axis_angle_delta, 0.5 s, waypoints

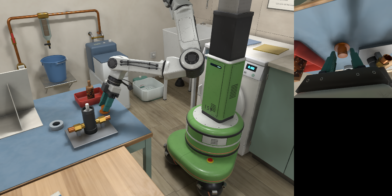R 737 -8 835, 48 -1 -88, 2 100 0, 44. Camera 1068 933 1415, -46 -75 -48, -85 53 -1

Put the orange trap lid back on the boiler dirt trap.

position: 0.3 0.0 -0.4; rotation: -0.35 -0.93 -0.07 0.1; gripper: 0.4
